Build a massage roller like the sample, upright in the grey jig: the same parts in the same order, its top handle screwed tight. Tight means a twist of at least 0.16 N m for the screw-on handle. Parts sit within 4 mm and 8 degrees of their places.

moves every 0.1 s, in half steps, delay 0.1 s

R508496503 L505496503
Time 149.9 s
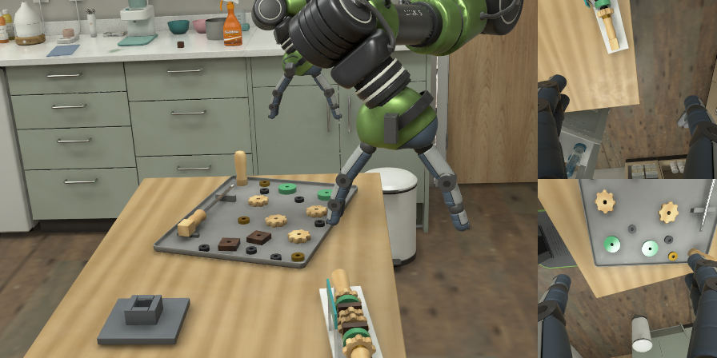C521 R512617659500600500405500531126t500425646i512574647m488574647e578537677 L531592453500600500595500469126t500575645i512426647m488426647e572540523

hold
hold
hold
L503498503
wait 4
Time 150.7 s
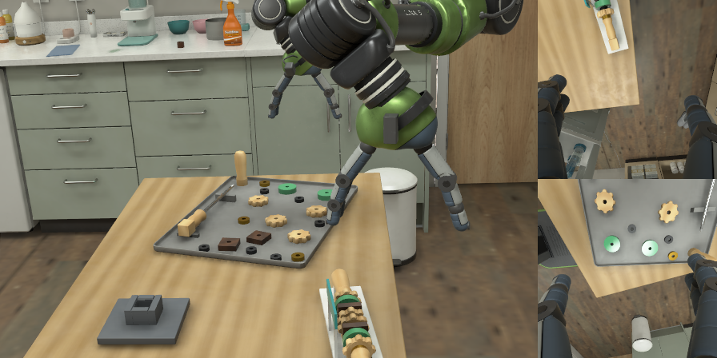C521 R512617659500600500405500531126t500425646i512574647m488574647e578536677 L531592453500600500595500469126t500575645i512426647m488426647e572540523

R507500505 L501498504499500501500t500499500i500501500m500501500
R502512520498504507500 L486508515496498504500t500491500i500509500m500509500
R493526541498510515500 L467520529494496508500t500488500i500512500m500512500
R490546570497516524500 L445534549492494512500t500489500i500511500m500511500
R487556594498520531500 L430542565488490516500t500489500i500511500m500511500
R495558609498522534500 L422548575486488518500t500489500i500511500m500511500
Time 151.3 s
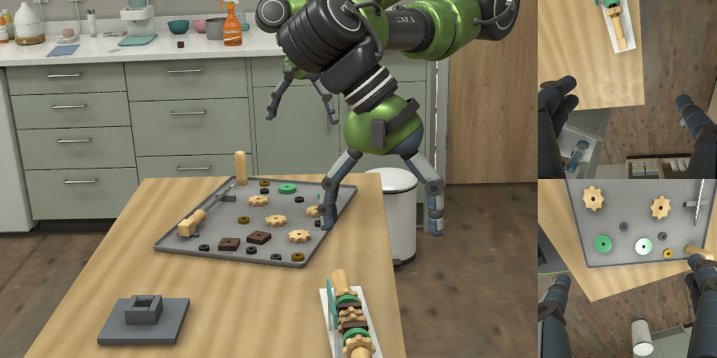C521 R510621664493600499407494536126t500425646i512574647m488574647e582546681 L525596457496600497596503471109t500564646i512438647m488438647e571543526

R507552614498524537500 L420552582488488519500t500489500i500511500m500511500
R523538613499526538500 L423550585489488521500t500489500i500511500m500511500
R537528611501526540500 L427550586489486521500t500489497i500511496m500511496
R553512608503526540500 L432548592489486521500t500489492i500511492m500511492
R566500604503524540500 L436548597492484521500t500494500i500505500m500505500
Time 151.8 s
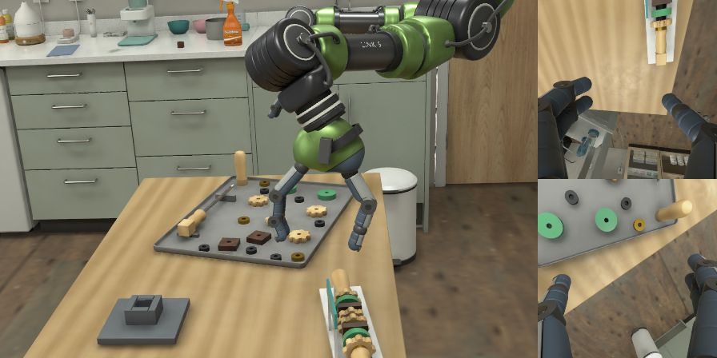C521 R511632689467594502420471552126t500425646i512574647m488574647e602571693 L507607474483598486597514479074t500547645i512455646m488455646e568552538

R579484598505524539500 L442548603492484521500t500485498i500511499m500511499
R588474590505524536500 L446546604493482519500t500497499i500502499m500502499
R596460581506524534500 L453546609495482521500t500489495i500508496m500508496
R598452571506522534500 L458544609496482520500t500484494i500512496m500512496
R600442561508522533500 L466546613498482518500t500506497i500496497m500496497
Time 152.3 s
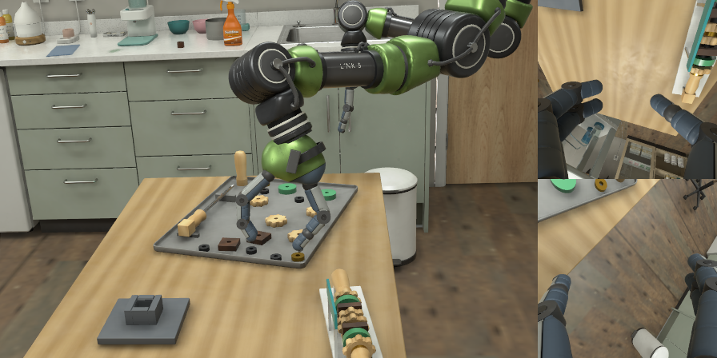C521 R527629710443581513442449564126t500425646i512574647m488574647e633588697 L493618496471593477596527491050t500533640i512466641m488466641e568562552

R602436551508520530500 L472544616498480518500t500506500i500497500m500497500
R601428544508520527500 L480544619500480518500t500513500i500491499m500491499
R601424539507518526500 L487542621500478518500
R597422531507518526500 L496540619502478517500i500496499m500496499
R594424524507516523500 L503538615502478514500t500502500
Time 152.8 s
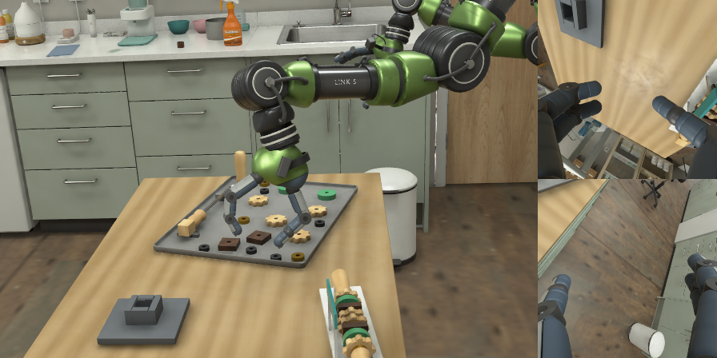C521 R549614721429565527466435567126t500425646i512574647m488574647e660593692 L486628521463588471591540505056t500537638i512464639m488464639e573571566

R577434517507514520500 L507530595502482511500
R557448510506510513500 L508522573502486509500
R532470506504506507500 L506512543
R514486504 L503506519
hold
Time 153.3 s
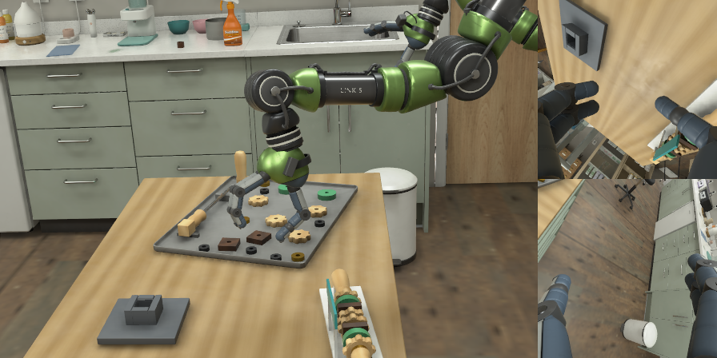C521 R564600725424554536481428567126t500425646i512574647m488574647e676592686 L487634540460585466586547517059t500539638i512462638m488462638e578577575

hold
hold
hold
hold
R506498500 L504496502
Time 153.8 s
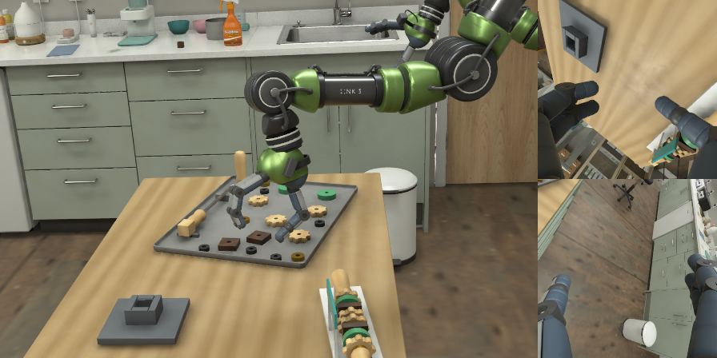C521 R564600725424554537481428567126t500425646i512574647m488574647e676592685 L487635541460585467586547517059t500539638i512462638m488462638e579578575

L506496500
hold
R504500502 L504496502
hold
hold
hold
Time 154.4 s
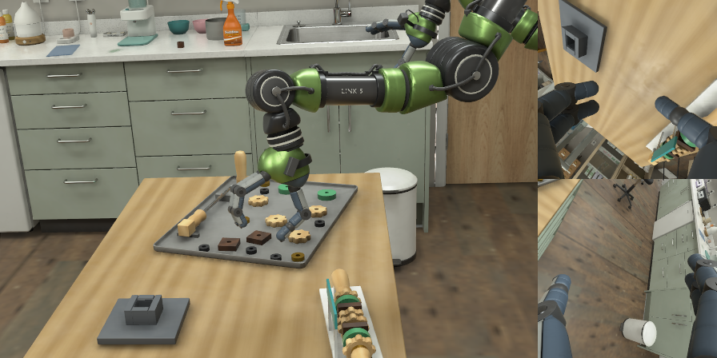C521 R565600725424554537481428567126t500425646i512574647m488574647e677592685 L487634541460585467586547517059t500539638i512462638m488462638e579578575

L503498500 B500501498
B500504489
B499510476
B499516462
B499521450
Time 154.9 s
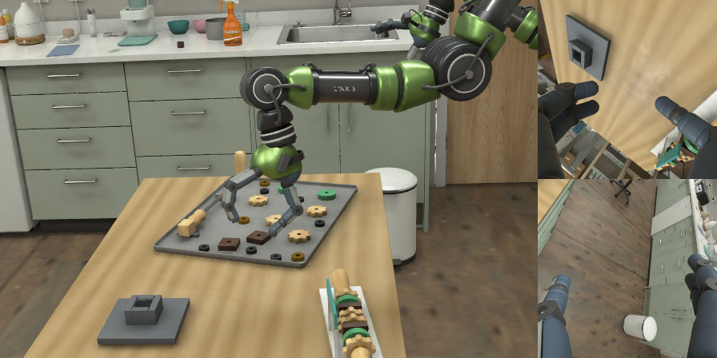C521 R569600728426554540485428568126t500425646i512574647m488574647e678592683 L482634547458585468587547513059t500539638i512462638m488462638e577578576

B499525440
B499528433
R501498499 B499529428
B500530426
B500529428
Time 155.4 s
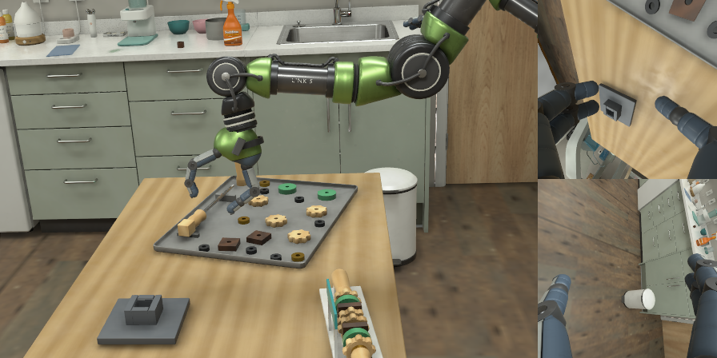C521 R590600734438554557501428569126t500425646i512574647m488574647e685592666 L462635580452585480588547492059t500539638i512462638m488462638e562578585

B499527432
B499524439
B499521449
B499516462
B499510475
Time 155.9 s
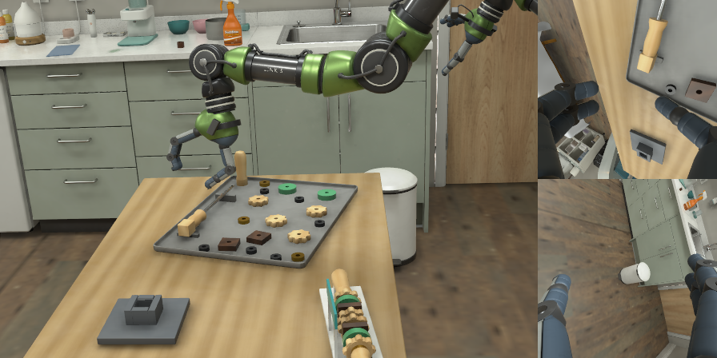C521 R610600736453554570517428567126t500425646i512574647m488574647e687592647 L451635614449585491584547472059t500539638i512462638m488462638e548578598

B500504489
hold
hold
hold
hold
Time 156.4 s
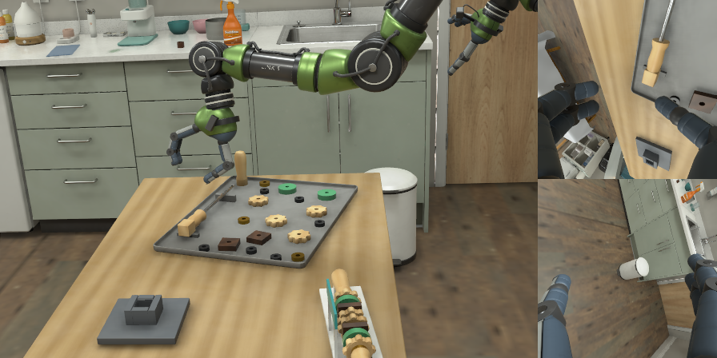C521 R613600736455554571519428567126t500425646i512574647m488574647e687592643 L451634620448585492583547469059t500539638i512462638m488462638e547578601

hold
R501502499 L501502499
R503516500e499518501 L503514500e499516501
R503534500e499536501 L503532500e499534501
R503548500e499550501 L503546500e499548501
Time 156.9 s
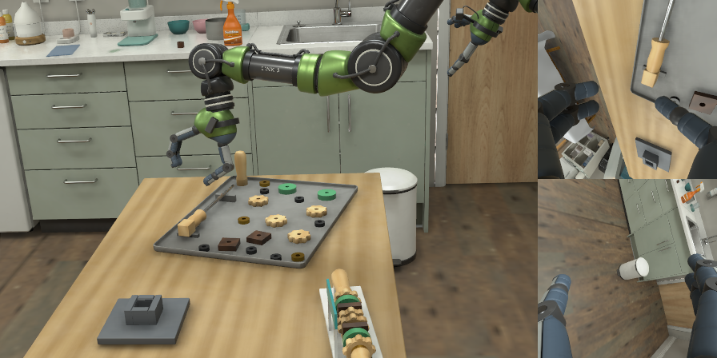C521 R613602736455554571519428567126t500425646i512574647m488574647e687592643 L450636619448585493583547470059t500539638i512462638m488462638e546578601

R503548500e497552503 L503546500e499550501
R503538500e497542503 L501536499e499540501
hold
hold
hold
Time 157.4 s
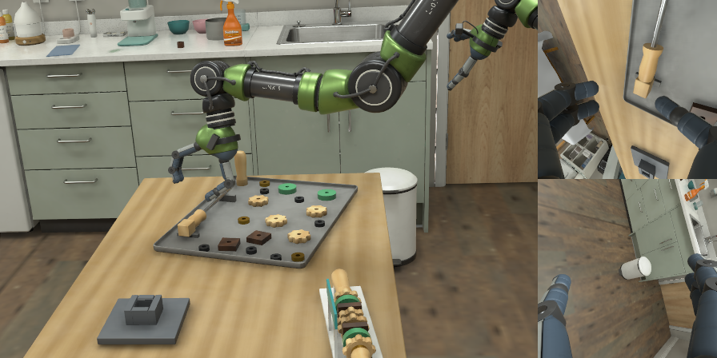C521 R613610736455554571519428567126t500425646i512574647m488574647e687602643 L450644619448585493583547469059t500539638i512462638m488462638e546588601

hold
L503500500
hold
L501502501t500495493i500505493m500505493
L501518504499500499500t500489492i500512492m500512492
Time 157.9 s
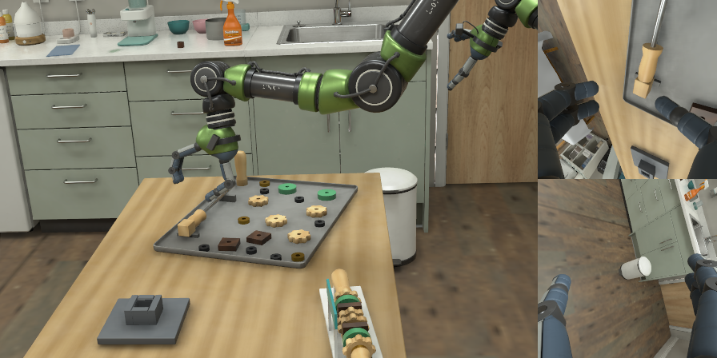C521 R613610736455554571519428567126t500425646i512574647m488574647e687602643 L450645619448585493583547469056t500537636i512464637m488464637e546588601

L498534507499502496500t500493498i500505499m500505499
L495544510496502490500t500499497i500501498m500501498
L494542511497502487500t500500498i500501498m500501498
L494538511i500501497m500501497
L495534510t500496499i500503499m500503499
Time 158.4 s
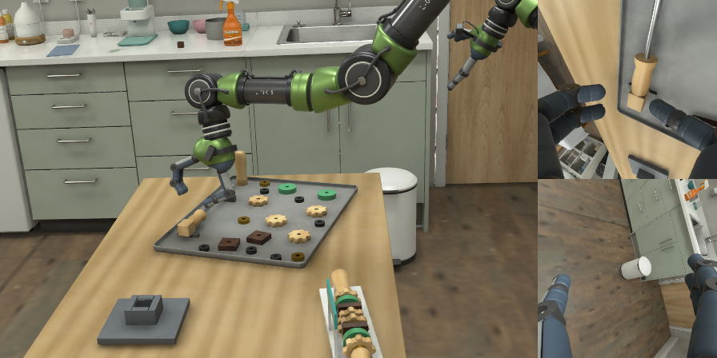C521 R613610736455554571519428567126t500425646i512574647m488574647e687602643 L449653621453588491585542468043t500531630i512471631m488471631e542584603

L498522507t500493497i500505498m500505498
Lt500486493i500510496m500510496
Lt500496499i500503499m500503499
Lt500504503i500498502m500498502
Lt500507504
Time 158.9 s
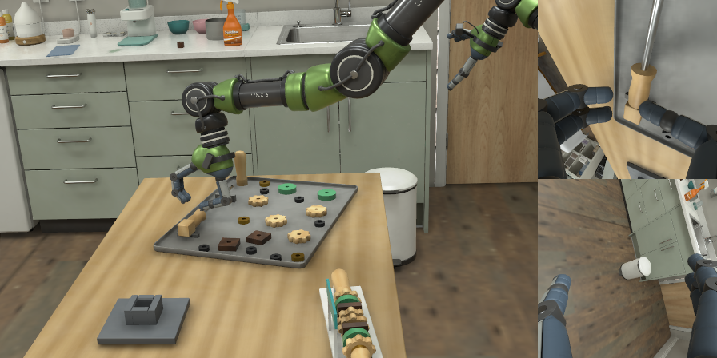C521 R613610736455554571519428567126t500425646i512574647m488574647e687602643 L449657622454588491585541468027t500521626i512477629m488477629e539581604

hold
Li500499500m500499500
hold
L501498501
hold
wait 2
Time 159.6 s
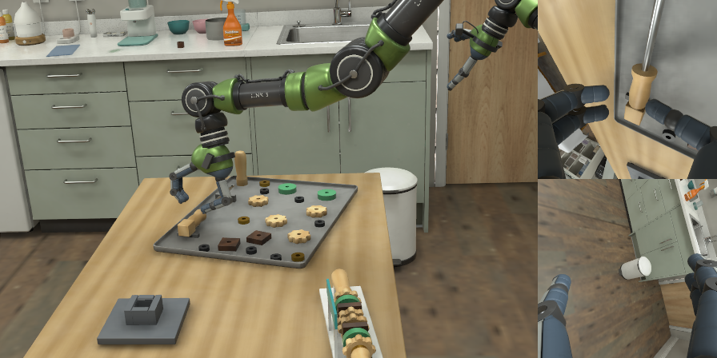C521 R613610736455554571519428567126t500425646i512574647m488574647e687602643 L448657623454588491585541468036t500527629i512474631m488474631e538581604

L504516499
L504534499
L503544497
L503542497t500496500i500504500m500504500
L501530499t500495500i500505500m500505500
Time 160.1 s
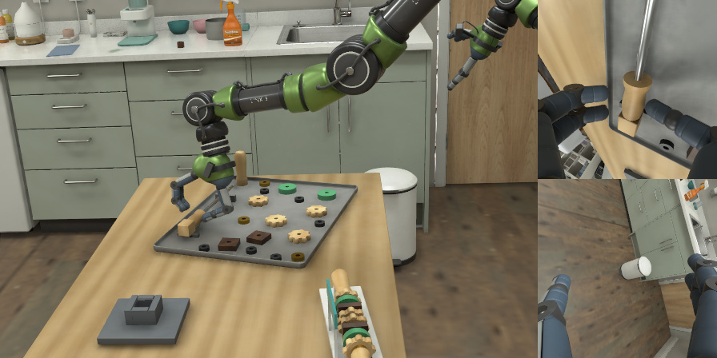C521 R613610736455554571519428567126t500425646i512574647m488574647e687602643 L448663623454589491585541468035t500527629i512474631m488474631e537580605

L503516500t500495500i500505500m500505500
Lt500495500i500505500m500505500
Lt500495500i500505500m500505500
Lt500495500i500505500m500505500
Lt500501500i500505500m500500499
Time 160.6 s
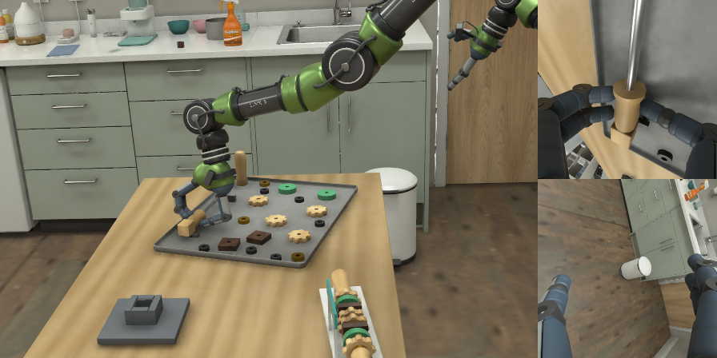C521 R613610736455554571519428567126t500425646i512574647m488574647e687602643 L448666623454588491585541468022t500520630i512482631m488480631e535578606

Lt500497498i500501499m500502498
L503496500t500493496i500503498m500505498
L503482500t500488494i500506497m500508497
L503464497t500488493i500507496m500509496
L502438487t500489494i500508496m500510496
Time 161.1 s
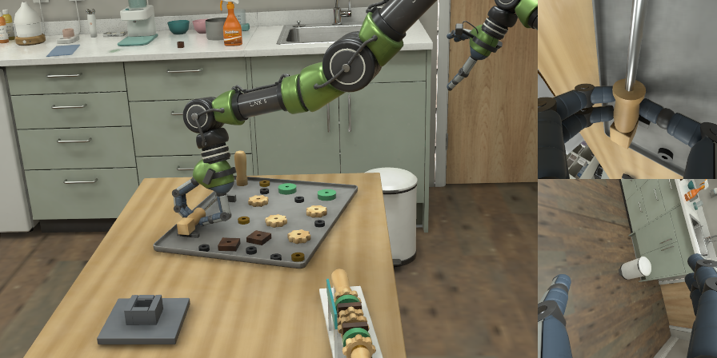C521 R613610736455554571519428567126t500425646i512574647m488574647e687602643 L448664623454588491585541468019t500518629i512483630m488481630e535578605

L501420475t500490495
L498426459507496505500
L497446452514492509500
L498468456522488515500
L499480466529484520500
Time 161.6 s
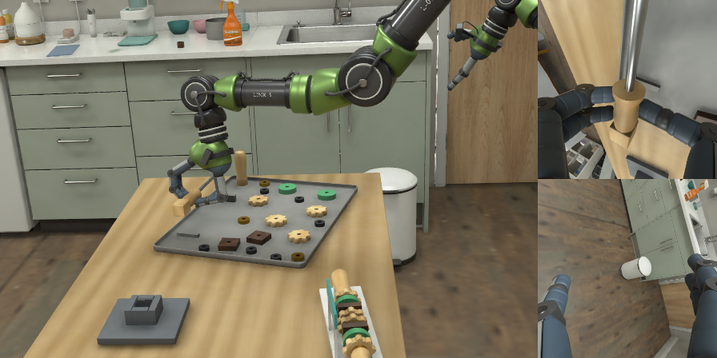C521 R613610736455554571519428567126t500425646i512574647m488574647e687602643 L448651616452587495585545472018t500518628i512483630m488481630e541585600

L502488469534482523500
L500490467535480525500
L500490455536480522500
L497488446537480521500
L495488437536478519500
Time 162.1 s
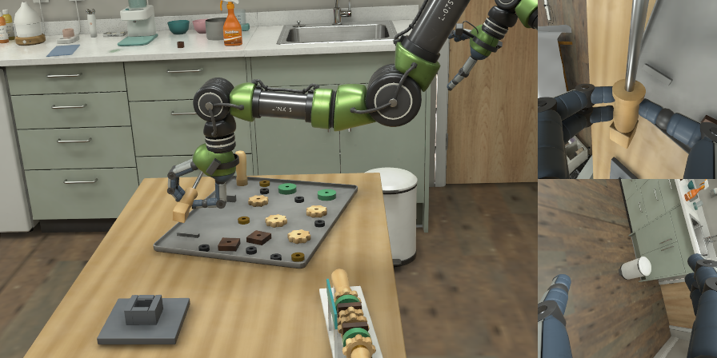C521 R613610736455554571519428567126t500425646i512574647m488574647e687602643 L447648608438578508578562498018t500518628i512483630m488481630e552592591

L495488435536478519500
L497488433536476519500
L497488433534474518500
L497488433534474518500
L496488432534474518500
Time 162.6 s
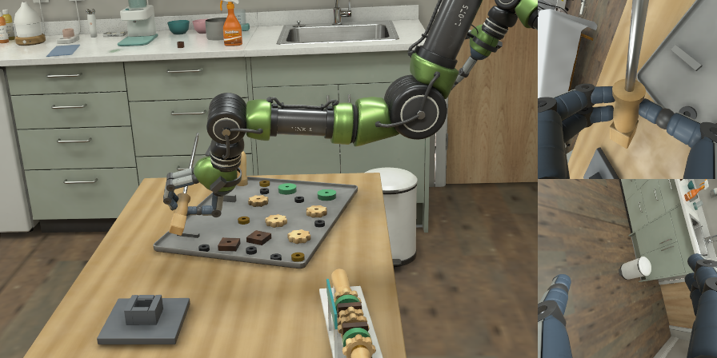C521 R613610736455554571519428567126t500425646i512574647m488574647e687602644 L445646594426565515566569529018t500518628i512483630m488481630e560596583

L496488432534474518500
L494488433533472516500
L495488435533472516500
L495488435533470516500
L497488433533470516500
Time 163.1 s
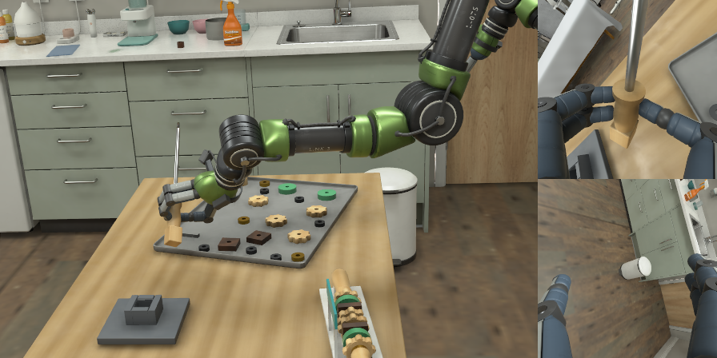C521 R613610736455554571519428567126t500425646i512574647m488574647e687602644 L442643578415550513547564562018t500518628i512483630m488481630e566598578

L497488433530470516500
L495488435530470516500
L495488435530470516500
L495488435532470515500
L495488435532470515500
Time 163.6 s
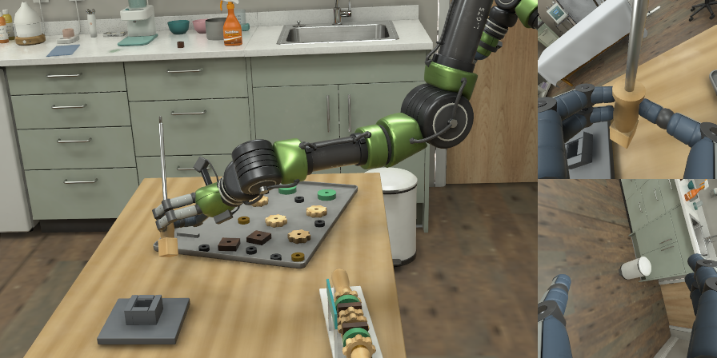C521 R613610736455554571519428567126t500425646i512574647m488574647e687602644 L441641565408539504526552582018t500518628i512483630m488481630e569599575

L494486433532470515500
L494486433530468516500
L494486433530468516500
L496488432532468515500
L496486432532468515500
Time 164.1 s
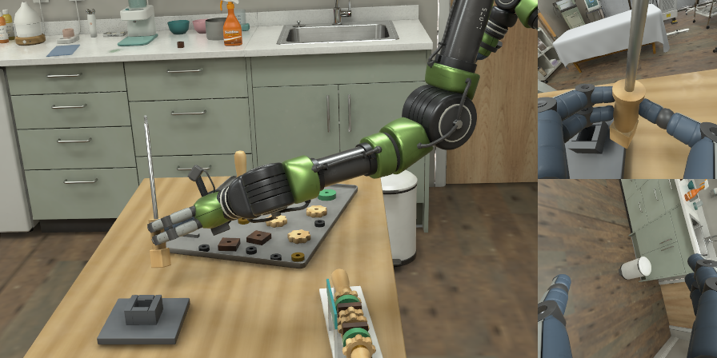C521 R613610736455554571519428567126t500425646i512574647m488574647e687602644 L439639550405530490500532595018t500518628i512483630m488481630e569599573

L494486433530468513500t500491496
L496488445530468513500
L496492453529468512500
L497500452525472510500
L495508443519478510500
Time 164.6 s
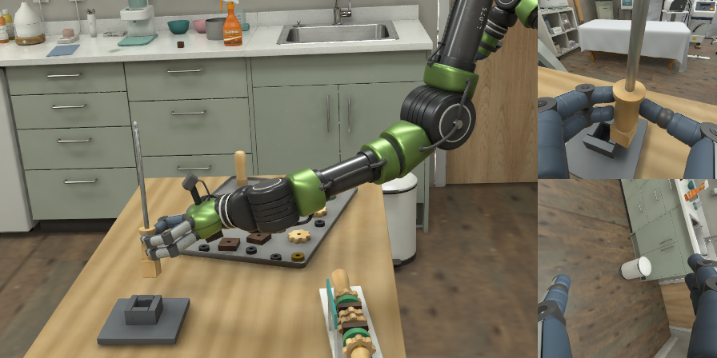C521 R613610736455554571519428567126t500425646i512574647m488574647e687602644 L437637536407525473475507596019t500518629i512483630m488481630e568598571

L495520443
L497526452
L499520469
hold
L503500497
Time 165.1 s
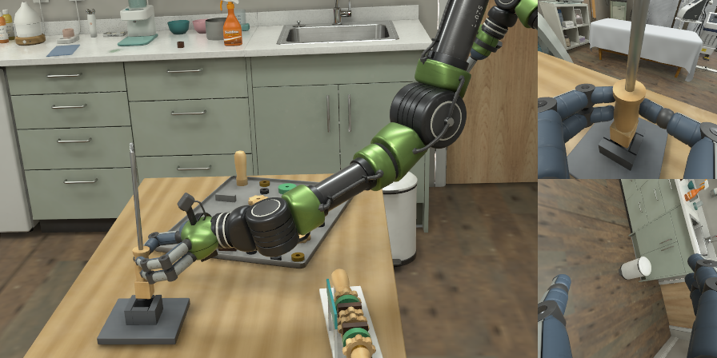C521 R613610736455554571519428567126t500425646i512574647m488574647e687602644 L435641526408524468467500595019t500518629i512483630m488481630e563595566

hold
hold
hold
L499502499501498499500
L496504498502498496500
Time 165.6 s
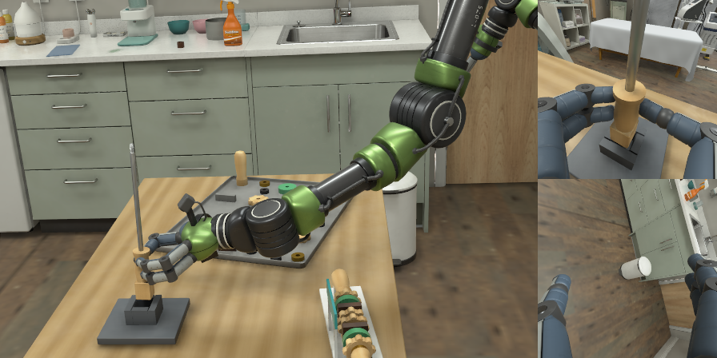C521 R613610736455554571519428567126t500425646i512574647m488574647e687602644 L436641526408524468467500595019t500518629i512483630m488481630e563595566

L493506501502498496500
L494506502502498496500
L497510503
L500510500
L501512499
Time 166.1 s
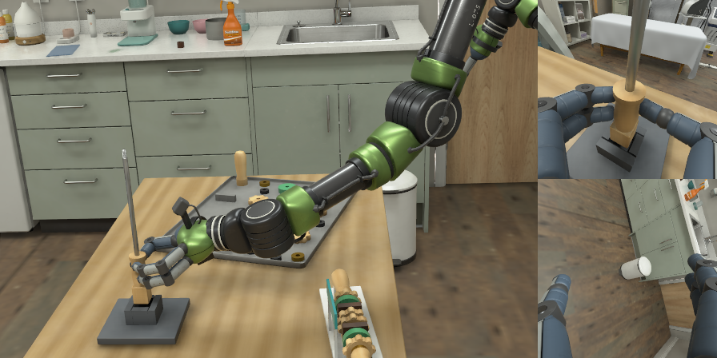C521 R613610736455554571519428567126t500425646i512574647m488574647e687602644 L434644526409527467466500594019t500518629i512483630m488481630e561594565

L501510499
L503512500
L503510500501500499500
L503512500
L503510500
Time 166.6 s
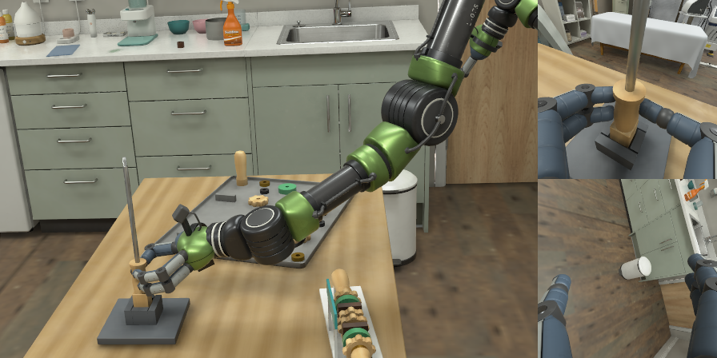C521 R613610736455554571519428567126t500425646i512574647m488574647e687602644 L434647526410527467466500594018t500518629i512483630m488481630e559594564

L503512500
L503510500
L503510500
L503510500
L503512500
